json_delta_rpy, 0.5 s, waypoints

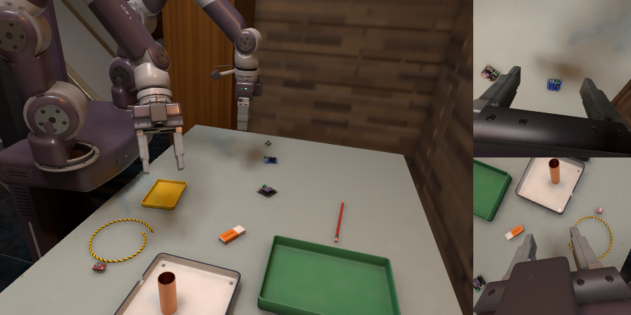R 297 -239 168, 25 -54 -80, -91 -42 0, 56. L 425 129 143, 0 0 -100, 0 100 0, 94. Base. Camera 498 -794 484, -9 89 -45, 99 12 4

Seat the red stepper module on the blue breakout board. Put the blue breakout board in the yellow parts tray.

{"right": {"position": {"x": -23.3, "y": -24.7, "z": -16.7}, "rotation": {"roll": 7.7, "pitch": 1.4, "yaw": -24.4}}, "left": {"position": {"x": 21.6, "y": 7.7, "z": -7.2}, "rotation": {"roll": 6.5, "pitch": -22.3, "yaw": -23.5}}}
